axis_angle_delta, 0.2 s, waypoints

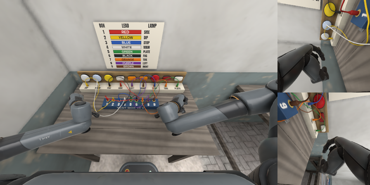R 439 -272 154, 0 -75 -67, 97 -16 19, 11, tips 18 27 107, 26 65 109, 6 44 75, -13 40 66. L 443 393 159, 2 74 -67, -97 -15 -20, 10, tips 18 -27 108, 26 -65 109, 6 -44 75, -13 -40 67. Base. Head 0 49. Camera 128 0 632, 66 0 -75, 0 -100 0

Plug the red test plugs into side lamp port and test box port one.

done
